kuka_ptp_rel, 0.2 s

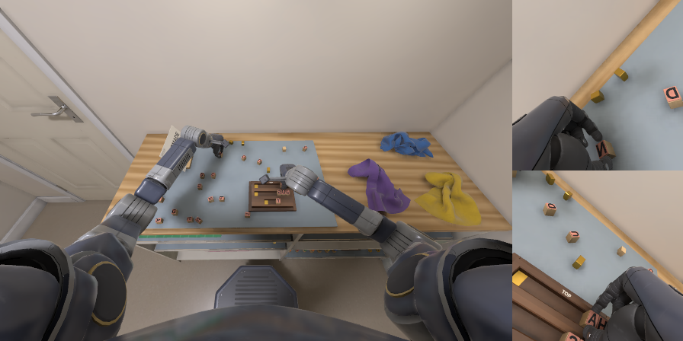R joints 49 42 -96 105 11 -76 57, 473 -113 54, 1 -1 -100, 100 0 1, 8, tips 16 31 124, 16 61 125, 7 45 63, -10 43 56, -22 42 51. L joints 27 49 -58 59 36 -54 5, 655 174 39, 0 0 -100, -97 25 0, 11, tips 15 -29 124, 15 -66 125, 7 -43 74, -10 -40 66, -22 -39 60. Torso joints 663. Base. Head 0 54. Camera 107 0 663, 58 0 -82, 0 -100 0

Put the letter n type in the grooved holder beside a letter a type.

R: PTP_REL {A1 0.04, A2 -0.11, A3 -0.13, A4 -0.12, A5 -0.14, A6 0.15, A7 0.04}
R: GRIP(7.0)
R: SET_thumb({thumb_x -1.5, thumb_y -9.1, thumb_z 2.0})
R: SET_index({index_x -1.0, index_y 8.1, index_z 2.0})
L: PTP_REL {A1 0.02, A2 -0.05, A3 -0.01, A4 -0.04, A5 0.00, A6 0.07, A7 -0.05}
L: GRIP(5.7)
L: SET_thumb({thumb_x 0.1, thumb_y -3.8, thumb_z 0.0})
L: SET_index({index_x 0.1, index_y 1.3, index_z 0.1})
